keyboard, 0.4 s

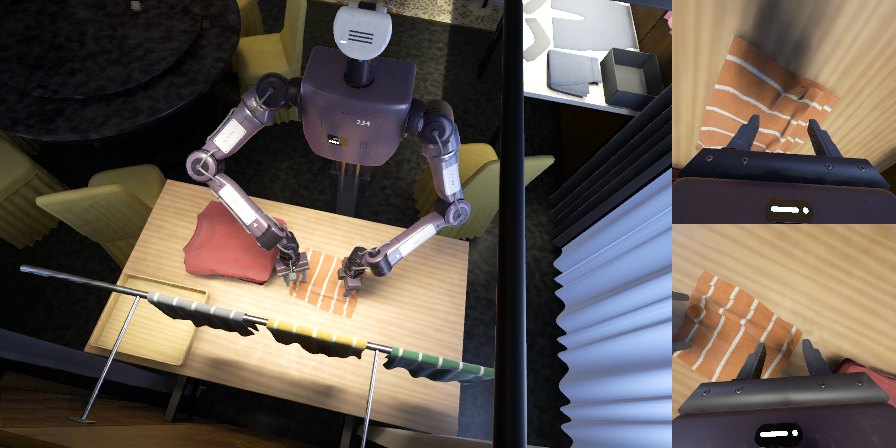R -87 1366 458, 11 96 -27, -96 3 -28, 52. L 92 1392 454, -16 98 -9, 11 -7 -99, 69. Base. Camera 2265, 4 89 45, 100 -4 0

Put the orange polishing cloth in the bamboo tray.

R> d14 f8 s16 i5 e7 l1 z7 L> d2 f2 w29 i3 q14 j4 z3
